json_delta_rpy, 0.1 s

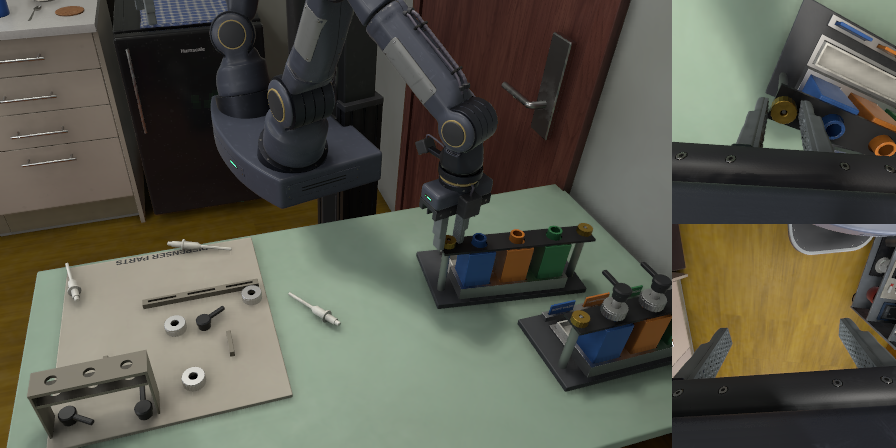R 251 -279 305, 0 0 -100, 0 100 0, 110. L -29 608 134, -1 -1 -100, -100 0 1, 31. Base. Camera 510 1196 775, -37 -69 -62, -88 47 1

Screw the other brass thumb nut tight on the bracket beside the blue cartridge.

{"left": {"position": {"x": -0.2, "y": -0.6, "z": -0.5}, "rotation": {"roll": -0.1, "pitch": 0.0, "yaw": 11.2}}}
